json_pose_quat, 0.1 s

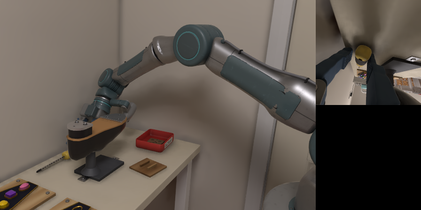R 725 70 19, -7 64 -76, -100 -6 4, 42. Camera 50 686 438, 52 -80 -28, -83 -55 4
{"arm": {"position": [0.725, 0.070, 0.019], "rotation": [0.220, -0.679, 0.648, 0.264], "gripper": 0.042}}

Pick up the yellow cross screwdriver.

{"arm": {"position": [0.726, 0.071, 0.017], "rotation": [0.219, -0.679, 0.649, 0.265], "gripper": 0.004}}
